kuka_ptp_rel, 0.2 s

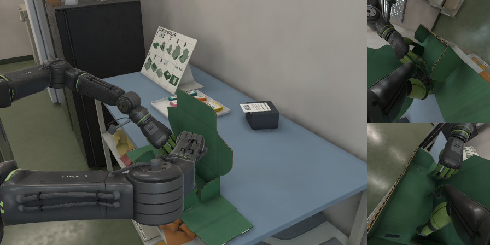R joints 88 29 -106 83 103 -35 -41, 553 -42 801, 23 -4 -97, 13 99 -1, 93, tips 16 -8 123, 20 94 128, 4 107 125, -13 107 122, -28 104 102. L joints 82 44 -99 95 87 -30 -47, 552 110 807, 47 1 -88, -4 100 -1, 0, tips 18 -41 123, 22 -53 126, 4 -52 126, -13 -51 121, -27 -49 109. Torso joints 342. Base. Camera 190 -745 1437, 39 78 -48, 88 -47 -3

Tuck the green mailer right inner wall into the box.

R: PTP_REL {A1 4.19, A2 1.54, A3 1.62, A4 3.00, A5 0.56, A6 -3.49, A7 2.98}
R: GRIP(96.0)
R: SET_thumb({thumb_x -0.7, thumb_y 1.2, thumb_z 0.6})
R: SET_index({index_x 0.9, index_y 5.1, index_z -2.0})
R: SET_middle({middle_x 0.1, middle_y -6.1, middle_z 0.0})
R: SET_ring({ring_x 0.0, ring_y -5.9, ring_z 0.4})
R: SET_little({little_x -0.5, little_y -1.8, little_z 1.6})
L: PTP_REL {A1 -0.02, A2 -0.07, A3 -0.06, A4 0.06, A5 -0.24, A6 0.06, A7 0.26}
L: SET_thumb({thumb_x -1.2, thumb_y 0.5, thumb_z 0.1})
SET_torso({t1 1.2})
